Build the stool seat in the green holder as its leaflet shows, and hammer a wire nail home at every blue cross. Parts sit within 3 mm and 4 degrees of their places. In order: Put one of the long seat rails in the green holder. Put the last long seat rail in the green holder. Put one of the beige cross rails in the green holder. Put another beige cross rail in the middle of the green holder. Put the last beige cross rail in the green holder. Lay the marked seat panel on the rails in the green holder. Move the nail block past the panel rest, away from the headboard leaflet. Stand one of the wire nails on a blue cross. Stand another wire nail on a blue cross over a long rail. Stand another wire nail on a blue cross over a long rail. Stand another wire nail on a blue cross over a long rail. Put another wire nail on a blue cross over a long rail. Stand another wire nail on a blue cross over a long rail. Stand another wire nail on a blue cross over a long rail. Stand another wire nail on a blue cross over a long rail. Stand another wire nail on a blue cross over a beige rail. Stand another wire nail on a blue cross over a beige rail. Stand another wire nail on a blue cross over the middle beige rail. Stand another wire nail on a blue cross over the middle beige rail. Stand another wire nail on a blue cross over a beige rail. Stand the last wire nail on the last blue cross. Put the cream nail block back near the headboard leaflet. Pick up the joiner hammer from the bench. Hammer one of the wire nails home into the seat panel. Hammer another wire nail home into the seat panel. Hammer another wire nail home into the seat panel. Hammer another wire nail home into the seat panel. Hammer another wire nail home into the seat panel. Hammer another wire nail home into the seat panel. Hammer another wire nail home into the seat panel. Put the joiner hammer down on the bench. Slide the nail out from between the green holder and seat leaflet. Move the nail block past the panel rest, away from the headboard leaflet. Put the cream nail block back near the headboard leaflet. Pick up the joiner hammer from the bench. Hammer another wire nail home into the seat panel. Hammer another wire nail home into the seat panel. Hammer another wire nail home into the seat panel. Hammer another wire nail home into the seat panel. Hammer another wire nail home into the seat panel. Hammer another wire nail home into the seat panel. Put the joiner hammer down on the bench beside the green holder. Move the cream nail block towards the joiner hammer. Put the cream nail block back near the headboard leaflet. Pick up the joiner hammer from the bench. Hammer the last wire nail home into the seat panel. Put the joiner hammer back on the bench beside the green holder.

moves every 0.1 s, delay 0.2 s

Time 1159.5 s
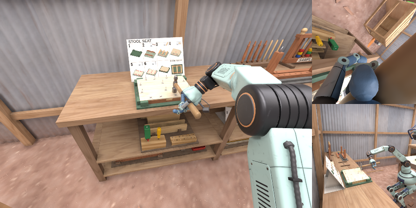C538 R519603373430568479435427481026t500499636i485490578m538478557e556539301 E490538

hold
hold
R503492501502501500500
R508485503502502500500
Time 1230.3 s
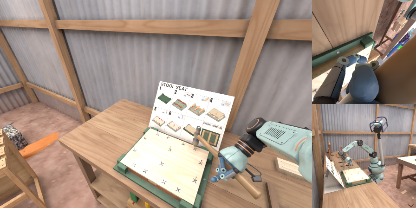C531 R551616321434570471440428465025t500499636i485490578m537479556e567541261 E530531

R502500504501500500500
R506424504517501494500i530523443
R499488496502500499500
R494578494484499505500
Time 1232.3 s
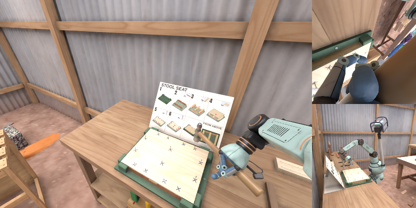C531 R551620322434569469440427467025t500499636i485490578m537479556e568544264 E530531

hold
Ri529524442
hold
hold
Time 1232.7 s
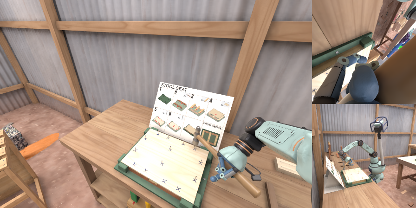C531 R551622322434568467440426469025t500499636i485490578m537479556e569546266 E530531

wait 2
R503469502510500498500
R503454503514500497500
R498517495500500502500
R493581489485500507500
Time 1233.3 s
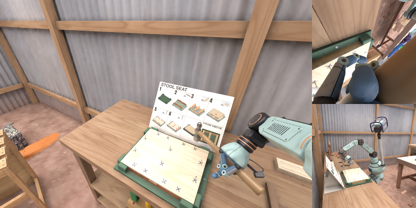C531 R551614322435571472439430464025t500499636i485490578m537479556e568543263 E530531

R499520500497500502500
R506436507514501494500
R498487500498499498500
R493565491483498504500
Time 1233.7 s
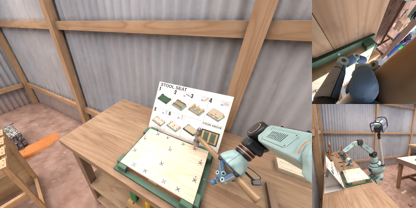C531 R551620321433569473441428463025t500499636i485490578m537478556e569544264 E530531

R499518501494500501500
R507435508513501494500
R498486499498499498500
R493566491483499505500
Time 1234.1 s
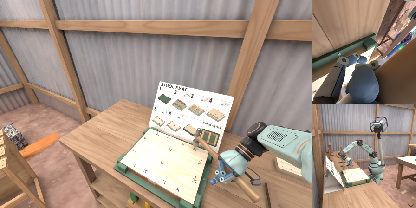C531 R551620321433569473441428463025t500499636i485490578m537478556e569544264 E530531

R500518501495500502500
R507434507513501494500
R498486498498500498500
R493566491483499505500
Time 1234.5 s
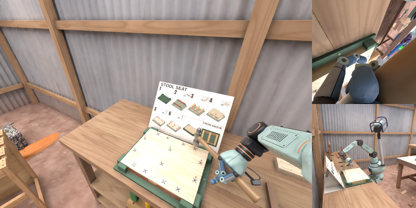C531 R551620321433569473441428463026t500499636i485489578m537478556e569544264 E530531

R500519502494499502500
R507435508513501494500
R498486498498499498500
R493567491483498505500
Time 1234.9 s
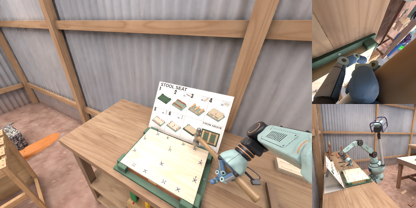C531 R551621321433569472441428464026t500499636i485489578m537478556e569544264 E530531

R499537501491499503500
R506458507508501496500
R501460504
R500495501497500499500
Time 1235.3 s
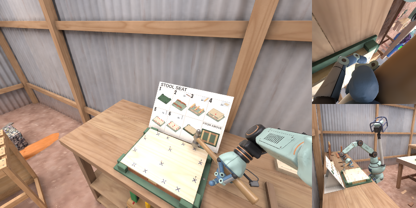C531 R550625321432568471442427464026t500499636i485489578m537478556e569546266 E530531

R500513500496500501500i530524443
R500509499498499501500
R500503499
R500500500501500500500
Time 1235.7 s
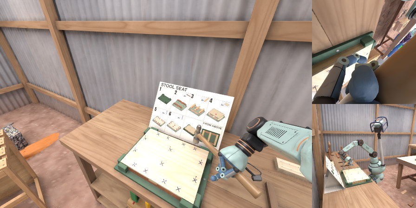C531 R550622322433568469441427467026t500499636i485489578m537478556e569544264 E530531

hold
hold
hold
hold
Rm442527463
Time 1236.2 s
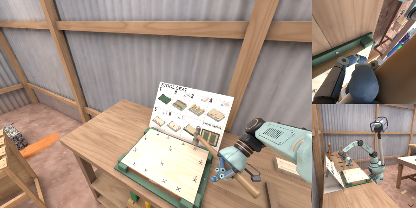C531 R550622322434567467441426468025t500499636i485490578m537478556e569546266 E530531

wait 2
R505464501513495501500
R507446501519492501500
R498517494498501499500i530523442
R487597489475510498500
R496536499491503500500
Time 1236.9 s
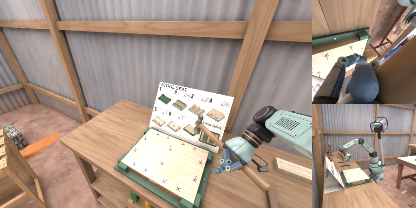C531 R552611323435571473444431455025t500499636i485490578m537478556e568540262 E530531

R511426506520492500500
R501465500503495500500i530523442
R489572491476507498500
R494553498483505500500m443527463
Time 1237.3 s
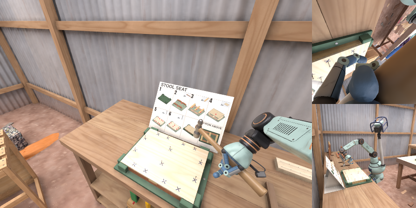C531 R552612323435571475443432454025t500499636i485490578m537479557e568540262 E530531

R510434508517493501500
R504447501507493500500
R492552493481505498500
R492567496479507499500
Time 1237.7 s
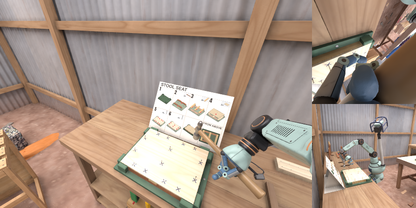C531 R551618321434570473443429458025t500499636i485490578m537479557e568541261 E530531

R506458506511495501500m443528463
R507434502512492500500i529523443
R495525496488503499500
R491576494476508499500
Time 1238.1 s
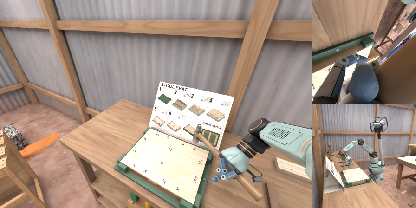C531 R552615322434570473443430456025t500499636i485490578m537479557e569542263 E530531

R503485504503498501500
R510426503516492500500
R497505498493500499500
R490580492475508498500
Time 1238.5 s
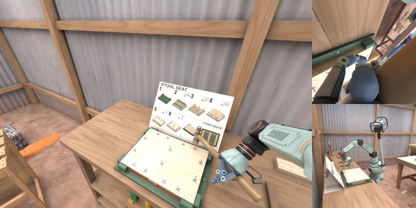C531 R551618322434570473443429458025t500499636i485490578m537478556e569543264 E530531

R499508502496500500500
R512421505519492500500i529524443
R500483500498498500500
R489579491474509499500
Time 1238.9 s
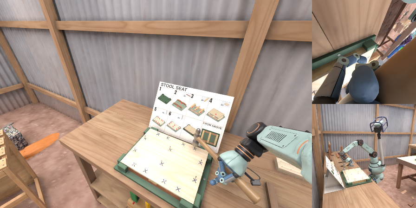C531 R551620321434570472442429459025t500499636i485490578m537478556e569544264 E530531

R496533499488503500500
R512423507519492500500
R502462500503495500500
R490571492476507498500
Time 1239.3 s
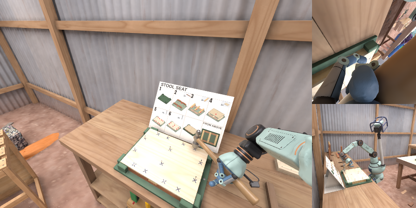C531 R551623321433569471442428462025t500499636i485490578m537478556e569545265 E530531

R494552498484505500500
R509434508518493501500i529524443
R505446501508493500500
R492551493481505498500
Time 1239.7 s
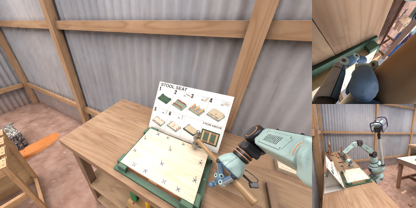C531 R550625320433568470442427464025t500499636i486489578m537478556e569546265 E530531

R492566496480507499500
R507456507512495501500
R508434502513492500500
R495526495489503499500
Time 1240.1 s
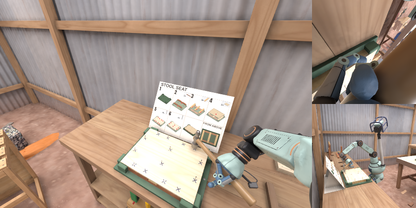C531 R549630320433567468441426469025t500499636i485490578m538478558e569547266 E530531

R490575494477508499500
R503484504504498501500
R511425503517492500500
R498504498494500499500
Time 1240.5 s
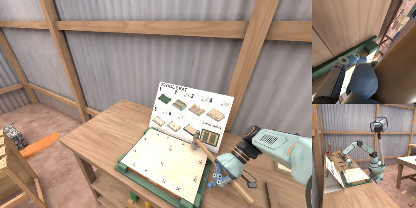C531 R549629320433567469441426468025t500499636i485490578m537478557e569548267 E530531

R489580493475508499500
R499510502496500501500
R512420505520492500500i530523443
R500482499499498499500
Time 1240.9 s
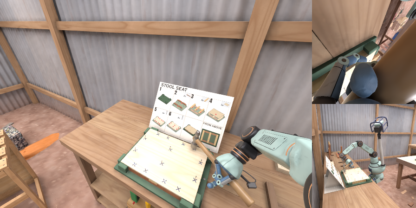C531 R549630320432566468442425468026t500499636i485490578m538478558e569549267 E530531

R489580491474508498500
R497533500489503500500
R512422508520492501500
R502461501504495500500
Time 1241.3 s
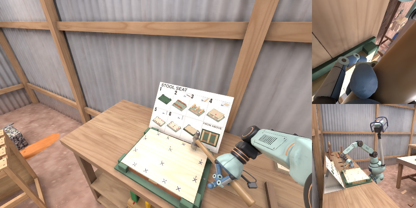C531 R549630320433566465441425471025t500499636i485490577m537478559e569549268 E530531

R490571492477507498500
R494553497483505500500
R509434508517493501500
R505445501509494500500
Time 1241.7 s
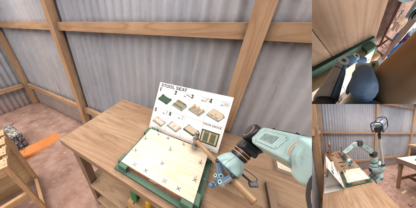C531 R549632320432566467441425470026t500499636i485490577m538478559e569548267 E530531

R492553492482506498500
R491579496477508499500
R503489506503498501500
R507451503508494500500i530523443
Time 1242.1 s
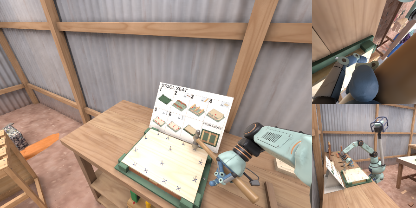C531 R549631320433566466441425472025t500499636i485490577m537478559e569546266 E530531

R503473504502497500500
R500504501496501500500
R499510500496501500500
R500506499498501500500
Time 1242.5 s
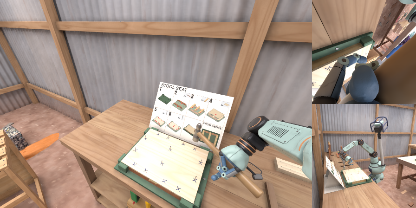C531 R551620322434569470442428462025t500499636i485490578m537478556e569544265 E530531

hold
R501499500501500500500
hold
R500499500
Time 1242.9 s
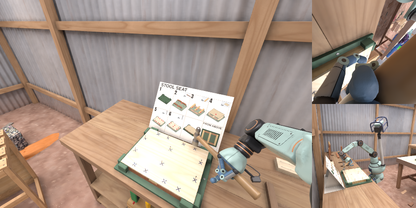C531 R551624322433567466442426468025t500499636i485490578m537478556e569547266 E530531

R500499500503500500500
hold
hold
R505467503513496500500
R507450504518493500500
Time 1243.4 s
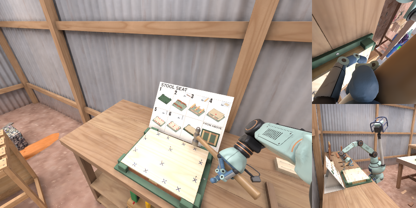C531 R551624322434567466442426467025t500499636i485490578m537478556e569547267 E530531

R497520496498502499500
R487599491475511498500
R496535499492503500500
R512426506520492500500
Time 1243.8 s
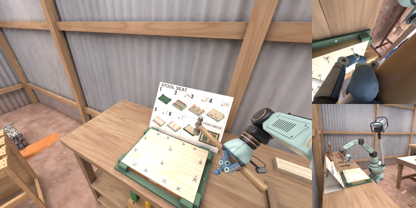C531 R552619323435570470442429461025t500499636i485490578m537478556e569544266 E530531

R501466500502495500500i529524443
R489572491476507498500
R493553497483505499500
R510435508516493501500
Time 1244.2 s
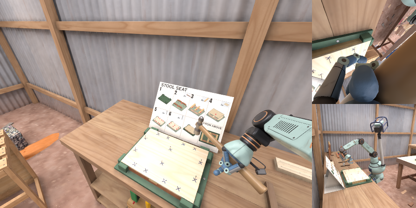C531 R552618323435571473442430457025t500499636i485490578m537478556e569542264 E530531

R505448502506494500500i529524443
R492554493481506498500
R491567495
R506458506510495502500
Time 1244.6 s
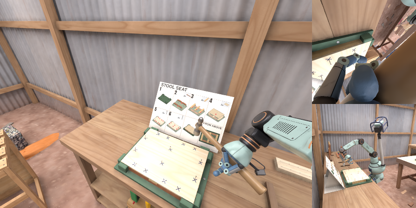C531 R552617323435571473442431456025t500499636i486490578m537478556e569541263 E530531

R508436502511492500500
R495526496488503498500
R490575494477508499500
R502486504502497501500
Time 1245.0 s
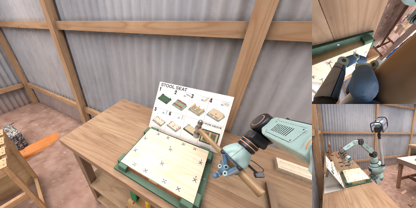C531 R552617323435571473443431456025t500499636i486490578m537478556e569541263 E530531

R510427503514491500500
R498504498493501499500
R490580492475509498500
R499509501496500500500
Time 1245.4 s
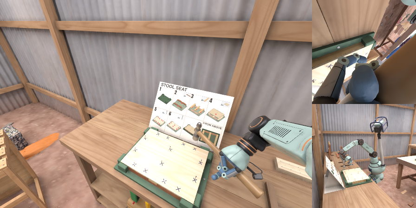C531 R552617323435571473443431456025t500499636i486490578m537478556e568541262 E530531

R511423505518492500500
R500483501497498500500
R489578491474508499500
R496534499488503500500
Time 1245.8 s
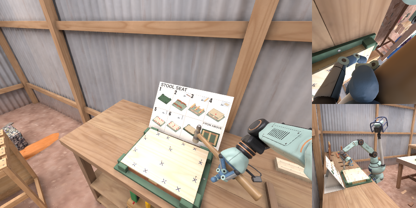C531 R551623322434570472442429460025t500499636i485490578m537478556e568541262 E530531

R512423507518492500500
R502464502501495500500
R490571491475508498500
R494551497484505500500
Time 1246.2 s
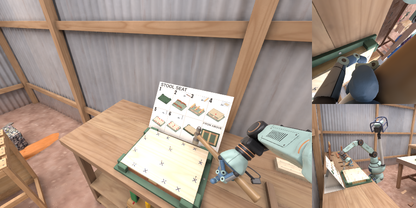C531 R552618322434571473443430456025t500499636i486490578m537478556e568541262 E530531

R510434508517493501500
R504447502507493500500
R492551493481505498500i529524443
R492566495479507499500
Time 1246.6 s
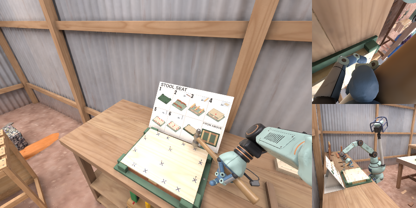C531 R551628321433568470441427464025t500499636i486490578m537478556e568543263 E530531

R507457507511495501500
R508435502512492500500
R495527495488503499500
R490575493477508499500
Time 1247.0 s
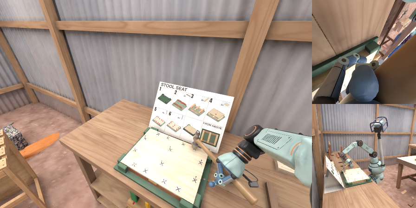C531 R550630321433568469441427466025t500499636i486490578m537478557e569544264 E530531

R503485504503498501500
R510427503516492500500
R498504498493500499500
R489580493475508498500
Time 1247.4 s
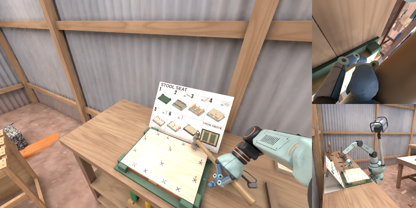C531 R551626321434569470442428463025t500499636i486490578m537478556e569545265 E530531

R499509502496501500500m443529463
R512421504518492500500
R500482500498498500500
R489580492474508498500
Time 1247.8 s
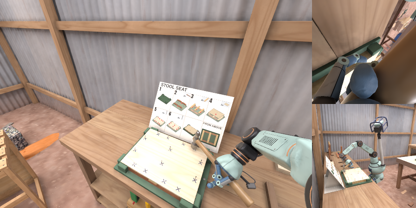C531 R551628321434569471441428464025t500499636i486490578m537478556e569545265 E530531

R496534499489503500500
R512423507519492501500i530523443
R502463500503495500500
R489572491476507498500
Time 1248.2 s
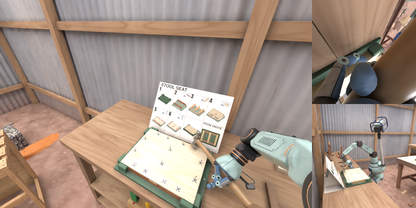C531 R549634321433567468441426469026t500499636i485490577m538478560e569546266 E530531

R493553498483505500500
R510435508517493501500
R506447501508494500500
R492553493481506498500
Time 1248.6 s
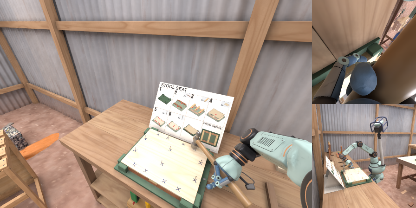C531 R550631321433568469441426467025t500499636i485490578m537478557e569547266 E530531

R490578496476508499500
R503490506502498501500
R508451503507494500500
R503473504501497500500m443528463
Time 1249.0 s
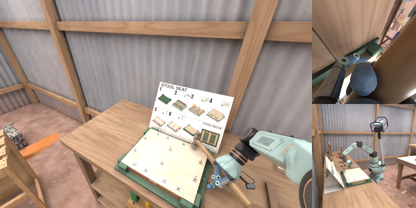C531 R549634321433567469440426469026t500499636i485490577m538478559e569549268 E530531

R500505501495501500500
R499511500495501500500
R499505499498501500500
hold
